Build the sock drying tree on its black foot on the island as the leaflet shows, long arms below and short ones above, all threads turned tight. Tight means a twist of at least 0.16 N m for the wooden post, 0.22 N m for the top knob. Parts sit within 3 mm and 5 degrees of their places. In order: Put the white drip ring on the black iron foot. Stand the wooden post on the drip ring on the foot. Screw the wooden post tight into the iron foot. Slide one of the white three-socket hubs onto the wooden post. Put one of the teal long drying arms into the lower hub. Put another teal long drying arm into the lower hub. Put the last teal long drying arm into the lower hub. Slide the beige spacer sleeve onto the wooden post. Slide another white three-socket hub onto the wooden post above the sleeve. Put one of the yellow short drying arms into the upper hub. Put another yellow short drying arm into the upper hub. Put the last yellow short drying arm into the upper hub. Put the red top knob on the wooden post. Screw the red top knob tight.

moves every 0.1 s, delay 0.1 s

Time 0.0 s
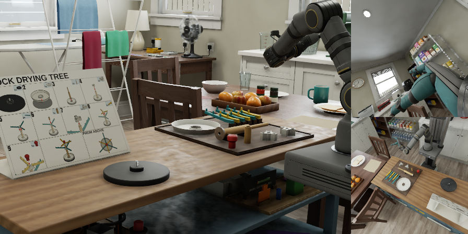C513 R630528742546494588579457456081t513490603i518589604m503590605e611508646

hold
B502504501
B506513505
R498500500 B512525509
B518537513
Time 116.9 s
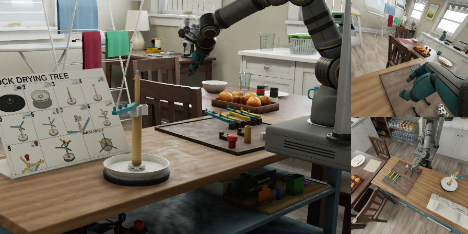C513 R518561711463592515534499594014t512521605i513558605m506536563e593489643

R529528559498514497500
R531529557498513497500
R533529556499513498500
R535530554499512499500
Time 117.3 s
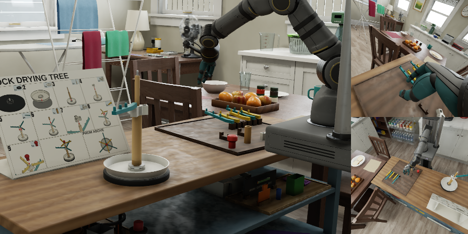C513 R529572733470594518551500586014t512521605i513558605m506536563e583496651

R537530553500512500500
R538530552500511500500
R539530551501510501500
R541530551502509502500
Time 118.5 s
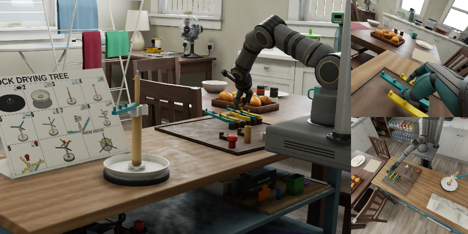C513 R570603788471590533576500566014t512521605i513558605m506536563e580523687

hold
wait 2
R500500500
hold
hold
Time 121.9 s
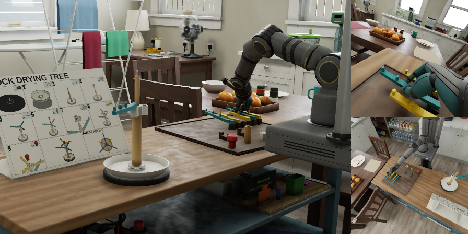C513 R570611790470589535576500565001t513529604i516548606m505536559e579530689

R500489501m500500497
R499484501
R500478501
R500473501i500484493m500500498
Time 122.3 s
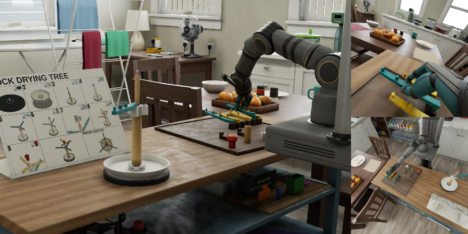C513 R569606790470589535576500565001t514529604i516548606m505537556e579528689

R501472500499500500500
R501473500
R501479500t504517494m500501499
hold
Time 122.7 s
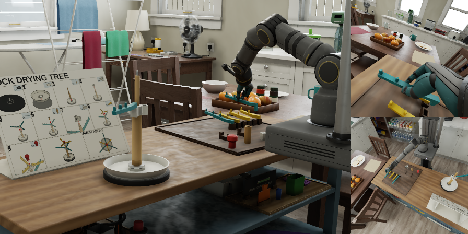C513 R570596790470589534576500565001t512529604i514548605m505537554e581521687

R500496500
hold
hold
B500503500
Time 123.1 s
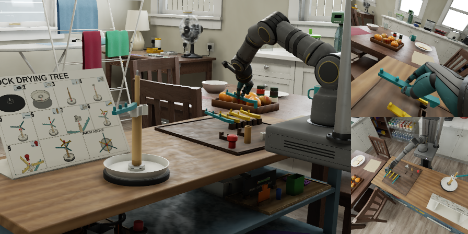C513 R570594790470589534576500565001t512529604i514548605m505537553e582519687

B500514500
Rt505517494i502484494m500500499 B500528499
B500542498
B499552498
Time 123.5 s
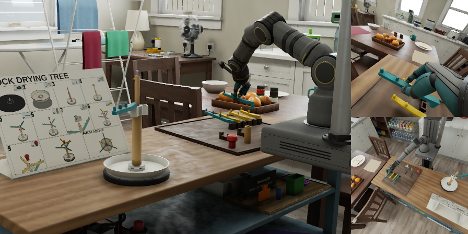C513 R564595785470589534576501565001t513529604i515548606m505538553e578519683

B499557498
B500558498
B500556498
B499549499
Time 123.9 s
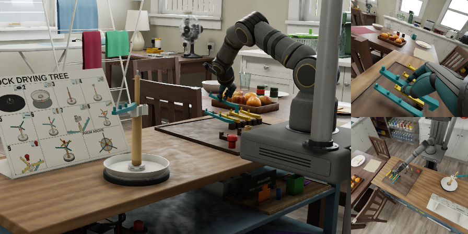C513 R548594767471589535576500564001t515529604i515548606m505537552e562519666

B499537499
B500524499
hold
hold
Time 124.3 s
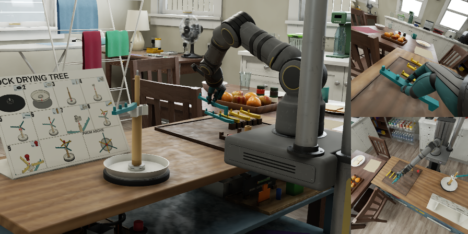C513 R538594757471589535577500564001t515529604i515548606m505537552e550520654

hold
hold
hold
hold
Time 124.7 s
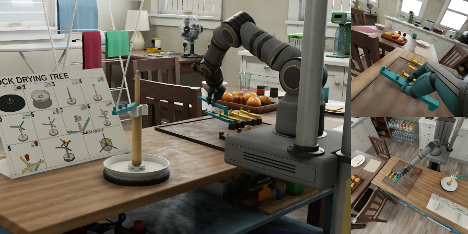C513 R539594757471589535577500564001t515529604i515548606m505537552e550520654

R499499499
R493495491499500499500
R485489481
R475482469498500498500
R468478460497501498500
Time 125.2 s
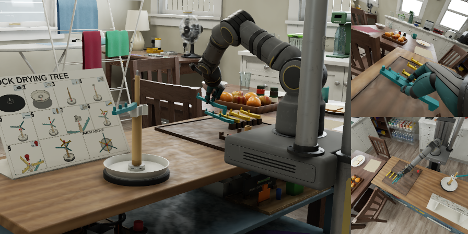C513 R536593754471590534577500564001t515529604i515548606m505537552e549518651

R463475454496501498500
R461473451497501498500
R461473449
R462473448498500499500
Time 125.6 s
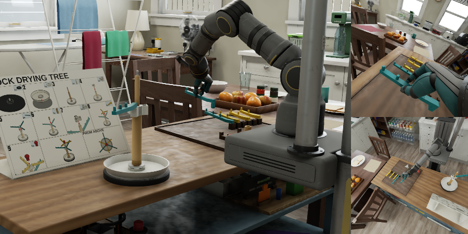C513 R523584738474591531577501564001t515529604i515548606m505537552e545510639

R463474447
R463474447500501500500
R463475446501501501500i501482492
R464476446
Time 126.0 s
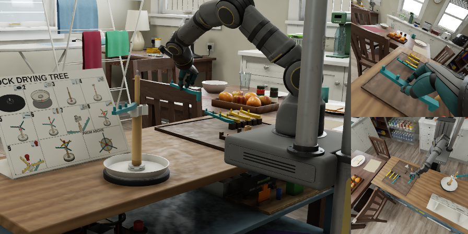C513 R509574718474592530577501563001t515530604i515548606m505537552e544503625

R464477445501500502500
R463478445502500502500
R463480445t504516494i497482491
R463482445501501501500e499500482
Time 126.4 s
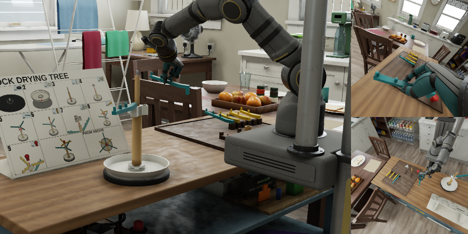C513 R496565697472590533577501563000t513530604i520547606m505537552e545500613

R463485444501501501500e497504483
R464487443501501501500t505517494i501484493
R464491442500501501500
R465493442500501501500
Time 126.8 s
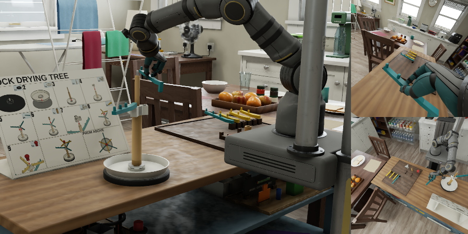C513 R482559676471589535578501562001t517529605i513547605m505537552e544501606

R466497441500501501500t500517493i503485494
R467500440500501501500t498517494
R470502441500502501500
R473504444
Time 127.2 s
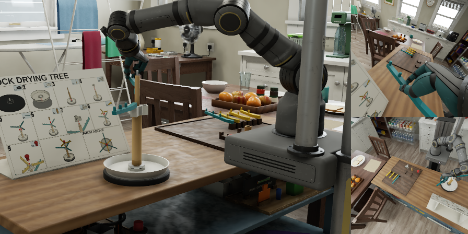C513 R468558653471589536579501561001t519529604i515548606m505537552e539508600

R478505454500501500500i501483493
R483504465500501500500
R491502481
R497501493
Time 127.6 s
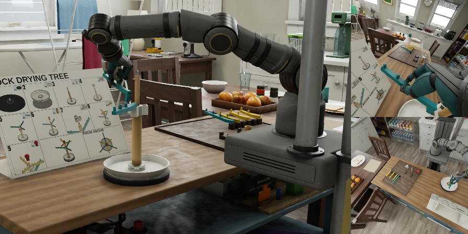C513 R460559634471588537580501560001t516529605i517548606m505537552e532521598

hold
hold
hold
hold
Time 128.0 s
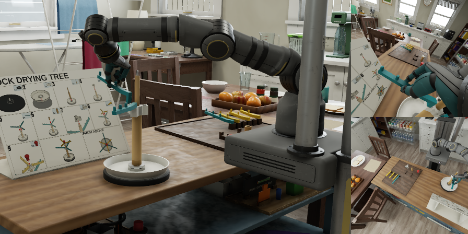C513 R459560632471588537580502559001t515530604i517548606m505537552e531524598

Rt503516494i500482492
hold
hold
Ri503484494
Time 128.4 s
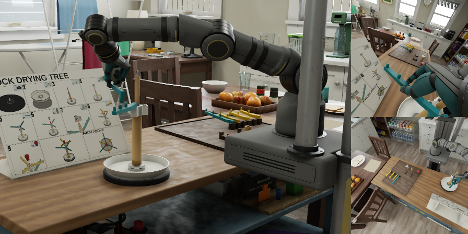C513 R459560632471588537580502559001t516529605i513548606m505537552e531524598

hold
hold
Rt499516494i503483493
hold
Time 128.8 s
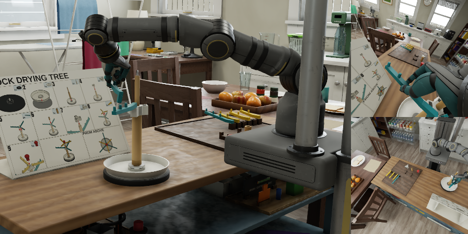C513 R459560632471588537580502559001t517530604i513548606m505537552e531524598

hold
R501499501501496498500
R502499501502492496500
R502499500503488494500
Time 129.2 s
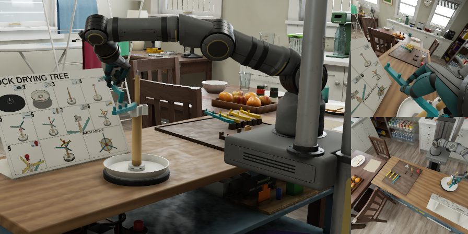C513 R459560632471589537580501561001t516530604i513548606m505537552e531523598

R502499500504485493500
R502499500504483491500
R502499500504484491500t498516494
R502499500504486492500
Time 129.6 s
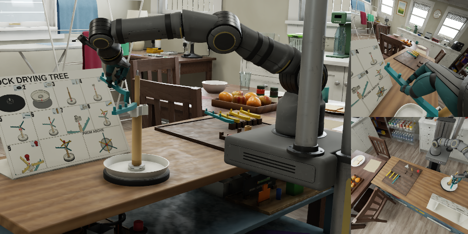C513 R459560632473589536567491574001t516530604i513548606m505537552e535518594

R501499500503489494500
R501499500502493497500
hold
hold
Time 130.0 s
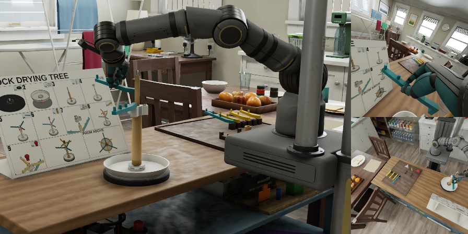C513 R460559632475590535554482582001t514530604i513548606m505537552e537514591

hold
hold
hold
hold
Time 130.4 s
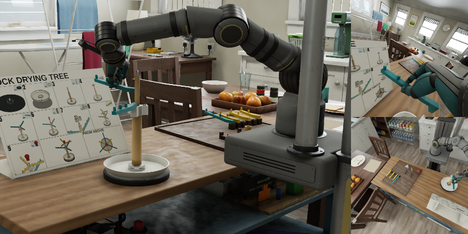C513 R460559631475590535553482583001t513530604i513548606m505537552e538514591

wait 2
R500499501499503501500
R500499501499507502500
R499500501498511504500
R500500502498513504500
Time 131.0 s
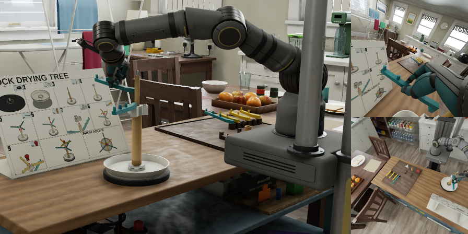C513 R459559631475590536558484580001t513530604i513548606m505537552e537515591

R500500502498512504500
R500499502499510503500
R500499501499506502500
hold
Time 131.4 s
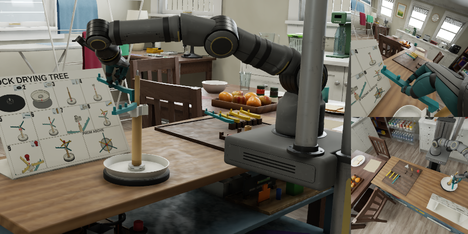C513 R459559632476589538570489570001t513530604i513548606m505537552e533521595

hold
hold
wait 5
R501503501500501501500
R501506501
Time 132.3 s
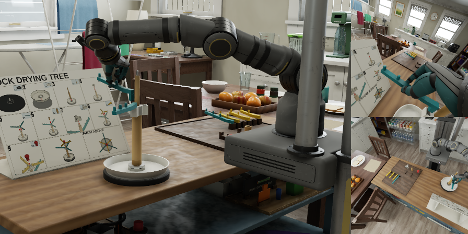C513 R459559632476589538571489570001t513530604i513548606m505537552e532522596

R501508501
R501509501
R501509500500500502500
R502508500502500503500
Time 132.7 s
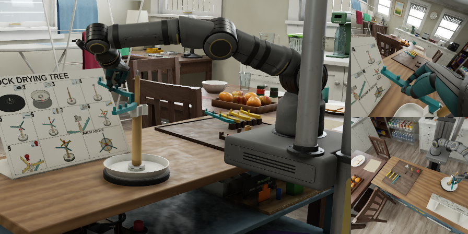C513 R459563632476589538572490569001t513530604i513548606m505537552e532523595

R502507499504500504500
R502507500504500504500
R502507500504500504500
R502505501503500503500
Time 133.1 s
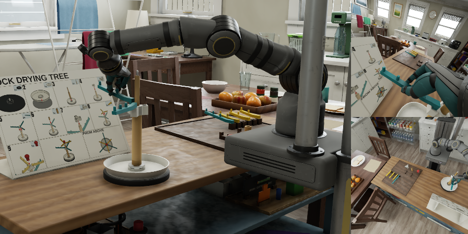C513 R459566631471586542572490569001t513530604i513548606m505537552e533521592

R501503501502500502500
hold
hold
hold
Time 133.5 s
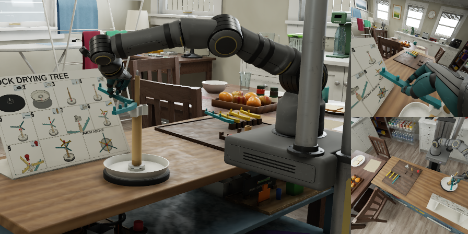C513 R460567632469584544572490568001t513530604i513548606m505537552e534520591

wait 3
Rt501508498i501491497
Rt501500500i500499500
R501500500500500501500t500499500i500501500
R501499501t500499500i500501500
R501492502500500500500t500499500i500502500
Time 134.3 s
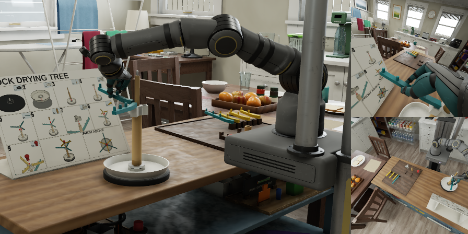C513 R460567632469584544572491568003t513528605i513550606m505537552e534520590

R502484504500501499500t500498500i500503500
R505475510499503499500t500492499i500509499m500499504
R510468518499505500500t500493500i500507499m500499503
R516463530499508500500t500496500m500499506
